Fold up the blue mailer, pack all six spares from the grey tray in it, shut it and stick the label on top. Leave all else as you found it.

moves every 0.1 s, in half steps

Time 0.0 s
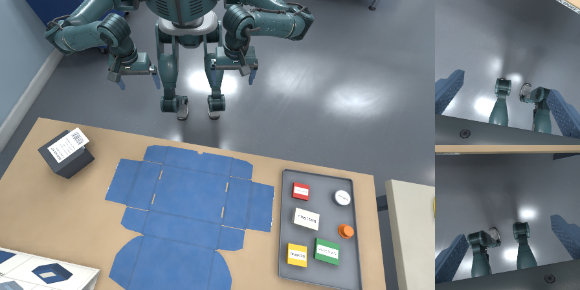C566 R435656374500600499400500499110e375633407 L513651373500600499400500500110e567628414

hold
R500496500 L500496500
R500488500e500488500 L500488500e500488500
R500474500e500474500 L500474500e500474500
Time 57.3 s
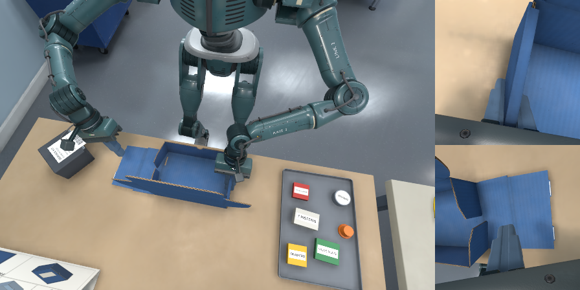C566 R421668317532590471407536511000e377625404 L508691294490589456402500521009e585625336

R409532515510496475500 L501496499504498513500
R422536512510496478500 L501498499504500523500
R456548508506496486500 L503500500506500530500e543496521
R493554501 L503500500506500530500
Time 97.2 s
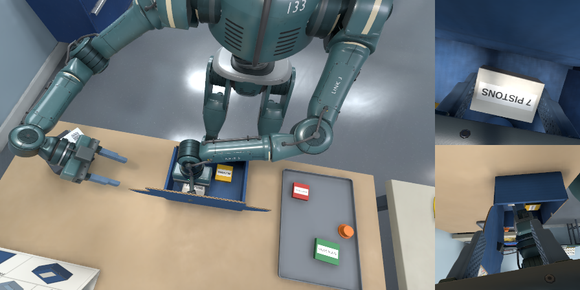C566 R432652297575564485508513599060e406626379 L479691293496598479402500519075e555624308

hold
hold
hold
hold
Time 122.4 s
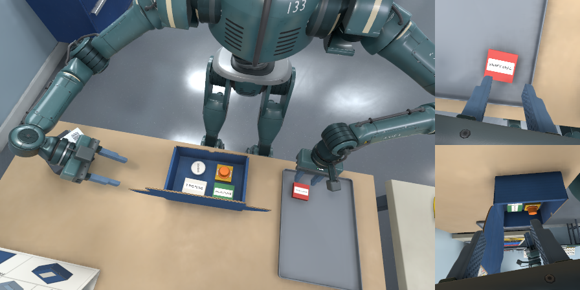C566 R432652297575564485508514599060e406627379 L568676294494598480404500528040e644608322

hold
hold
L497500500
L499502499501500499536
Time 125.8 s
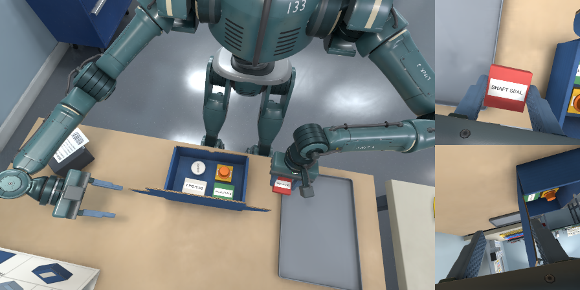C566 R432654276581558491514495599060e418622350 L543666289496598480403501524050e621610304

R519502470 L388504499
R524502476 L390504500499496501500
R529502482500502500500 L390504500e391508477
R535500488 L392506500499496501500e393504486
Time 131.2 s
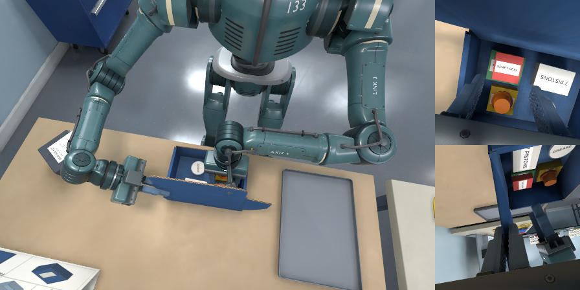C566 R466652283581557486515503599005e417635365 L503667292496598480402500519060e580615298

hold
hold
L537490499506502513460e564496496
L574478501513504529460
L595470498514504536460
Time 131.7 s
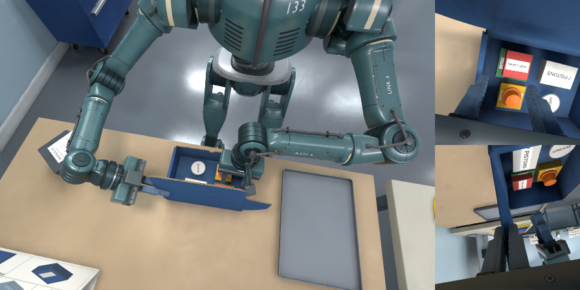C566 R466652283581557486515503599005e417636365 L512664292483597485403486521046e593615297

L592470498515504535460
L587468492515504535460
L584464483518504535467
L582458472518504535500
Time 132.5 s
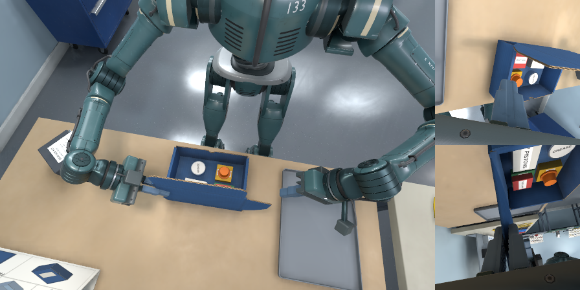C566 R466652283581557486515503599005e417636365 L540649277440580508422440516000e635612315

L477482415513500520500
L455488438508500512500
L442494469503500506500
L442498501
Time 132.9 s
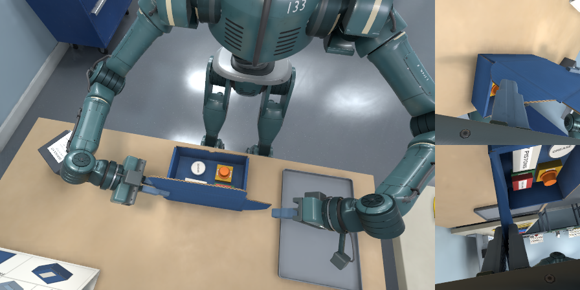C566 R466652283581557486515503599005e417635365 L531646266434574512427433513000e625614308

L454502523
L475502544
L491502556
L493502561
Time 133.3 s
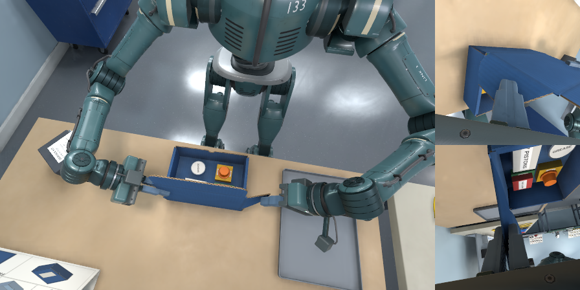C566 R466652283581557486514504599005e417635365 L526647275434574511427433513000e625615309

R500502500499504501500 L483502561
R498502504491506502500 L470506557
R499504511481506503500 L465508553
R499504514477506504500 L463514549e486506494
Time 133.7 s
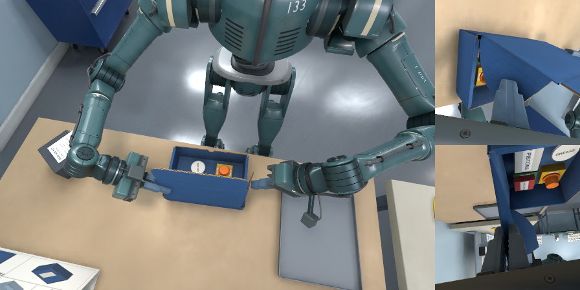C566 R467652285580556482513513598005e416636368 L521648286434574511427433513000e626616309

R501506516477506504500 L465516545e486506494
R500508518471506504500 L478520539
R500512521467506505500 L491526535
R502514523464504505500 L500528530
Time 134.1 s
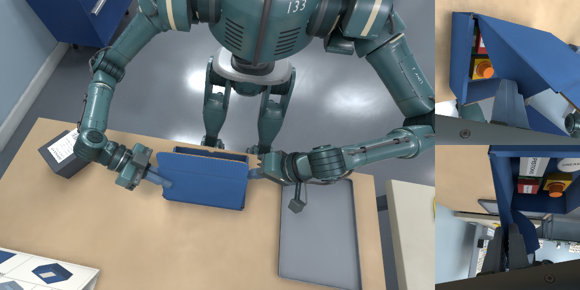C566 R467653290578554469514534593005e414638378 L517652294434574511427433513000e625618309

R503516524464504505500 L503530527
R502518523467504505500 L503532521
R502520523467502505500 L503532521
R503522521466502504500 L502534520
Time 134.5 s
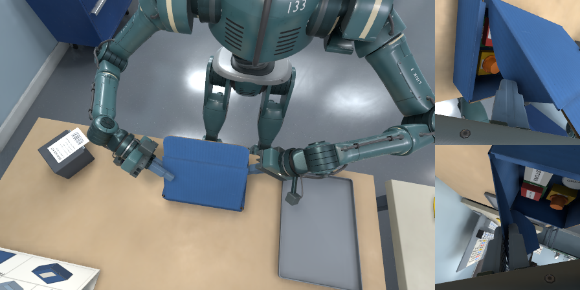C566 R468656295576548456512557582005e414641391 L518658298434574512427433513000e627620312

R502524520466502504500 L500534518
R502526520467502505500 L501534516
R503528519466502504500 L501536513
R502528517466502504500 L502536511
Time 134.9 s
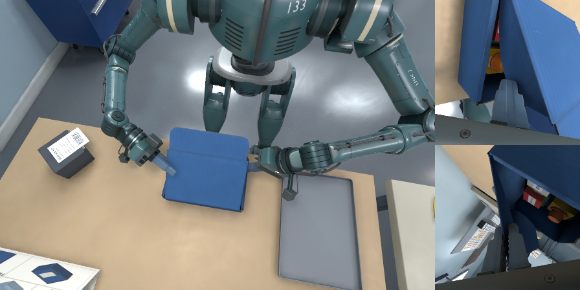C566 R469660299574537444510576564005e417644403 L519665302434574512427433513000e628623314

R502526517470500503500 L501534510
R501520510483500502500 L500522506
hold
hold
hold
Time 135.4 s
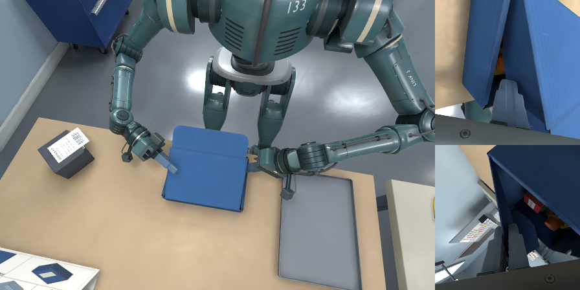C566 R469662300573532440508584554005e422648409 L519669303434574512427433513000e628625315

L527480503495500491500
L554456506489500485500
L556434509487498480500
L540424512486498475500e511444482
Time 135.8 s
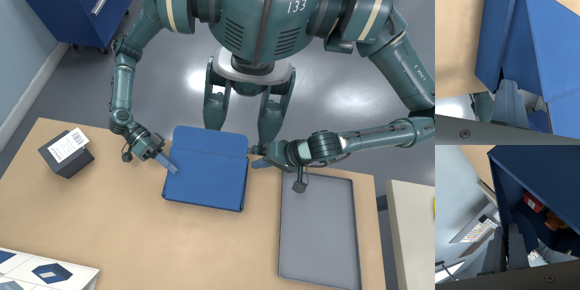C566 R469662300573532440508584554005e422648408 L527661304441580507421441516000e633619316

L522412518484498471500
L507406523485498468500
L490414525485498468500
L472430525486498470500
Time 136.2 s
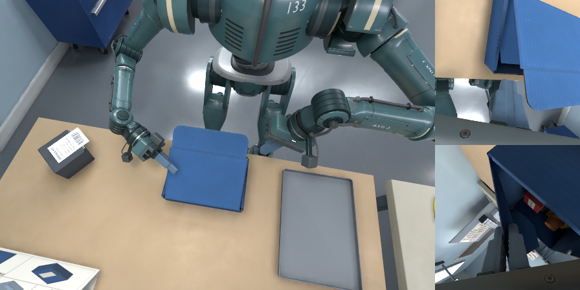C566 R469662300573532440508584554005e422648408 L529643309459591496410461521000e625608306

L442460523489496473500
L417486521493496474500
L403502523494496476500
L400506523493496477500
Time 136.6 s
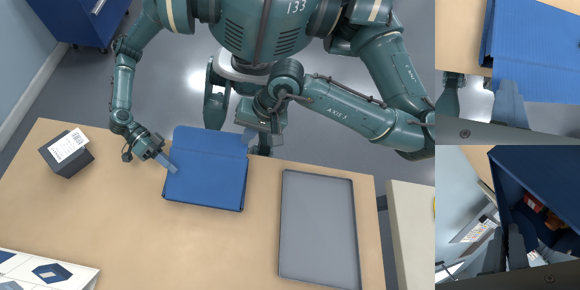C566 R469662300573532440508584554005e422648408 L514638314477597489404480520000e596601295

L400506523493496477500e346468496
L401506522494498478500
L412514525494498481500
L425524530495498486500
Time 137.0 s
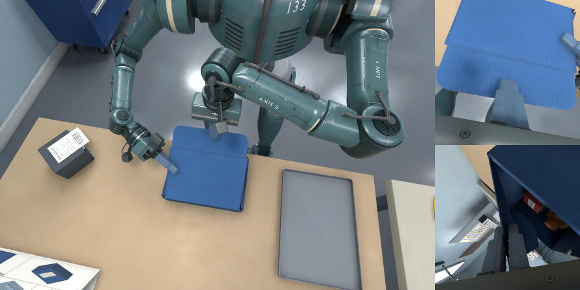C566 R469662300573532440508584554005e422648408 L494640319494599484402497518000e566596297

L450540531
L473554530
L492562521
L497566508
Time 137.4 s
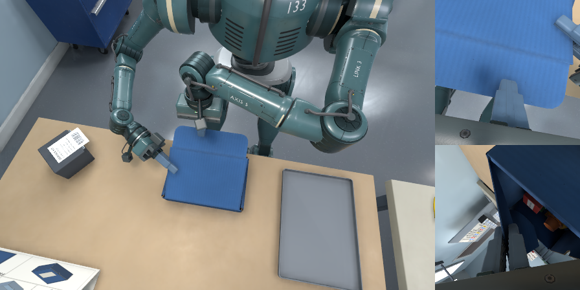C566 R469663301573532440507584554005e422648409 L487650325497598483402500518000e556600300

L496566490
L494562473
L492548456
R504502504502500496500 L493540450e513508496
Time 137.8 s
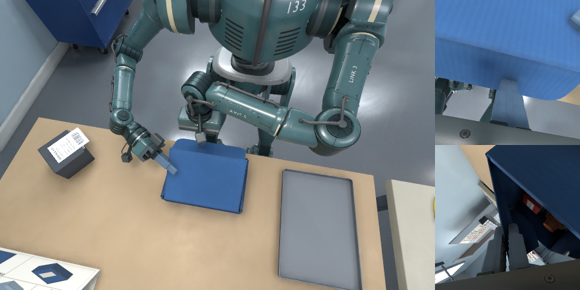C566 R468663300573532439508584554005e422648409 L486661321497599484402500518000e557606301

R504512510489498499500 L496536466
R503524516476500503500 L501538489
R505530517469500504500 L501540501
R505530517470500503500 L503532503
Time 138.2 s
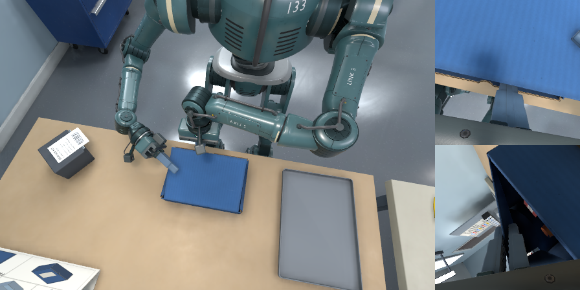C566 R469666301572523434506592539005e429652413 L486669318497599484402500518000e558609301

R504522513482498500500 L509498510
L516458518
L519432509
R503506506 L523432493
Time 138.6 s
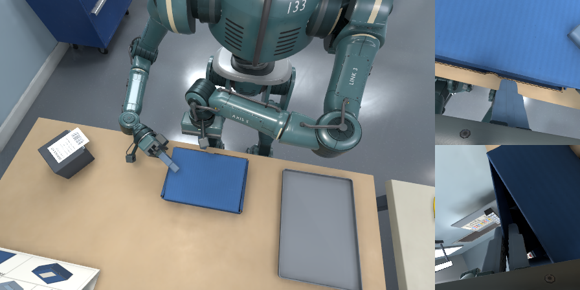C566 R469668302571518432504595530005e434655415 L488663321496599483402499518000e559606300

L520458463
L516492443
L510518448e523498493
L506528468
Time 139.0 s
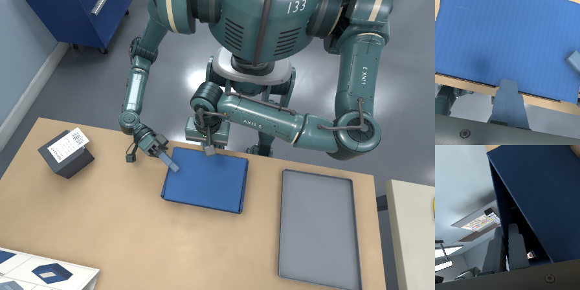C566 R469668302571518432504595530005e434655415 L492659312497599483402500518000e565604298

L502520485
hold
L500500500
hold
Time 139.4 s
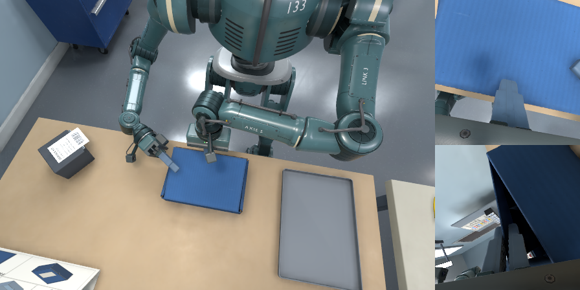C566 R469668302571518432504595530005e434655415 L492662310496599483402500518000e566605297

R503506506503498497520
R503502503
R500494500503498497500
R496490504
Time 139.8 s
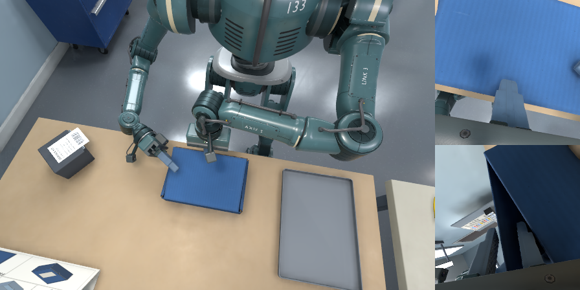C566 R469668303572519433505595532026e433655415 L492662310496599483402500518000e566605297

R490490509
R478488520
R465486529
R452482543
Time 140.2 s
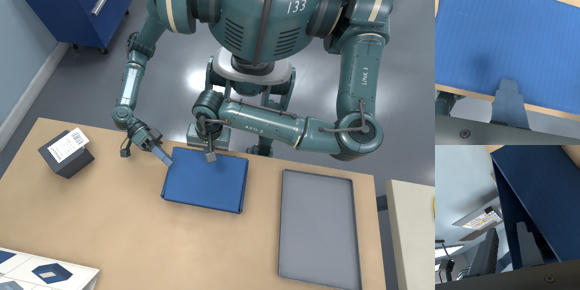C566 R463665308572519434505595532025e432652418 L492661310496599483402500518000e566604297

R448478547 L500504500
R451480539 L501514504
R458484525 L501526507
R459486518 L501534510
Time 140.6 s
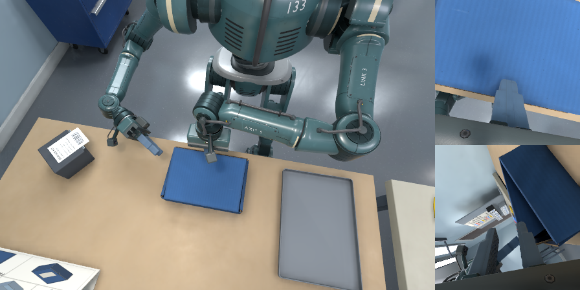C566 R454661315572518434505595532025e430648425 L492665311496599483402500518000e566606298

R461486516 L500534508
R459486518 L501532507
R461486519 L500532506
R461486519 L501530504
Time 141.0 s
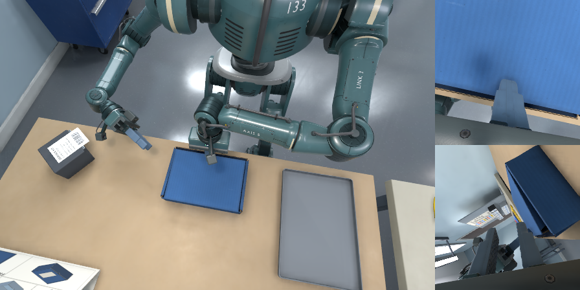C566 R445658319572519434505595532025e428645427 L492671312497599483402500518000e565610299

R464486517 L500524503
R478490509 L501522501
L501520501
R499500499 L500514500
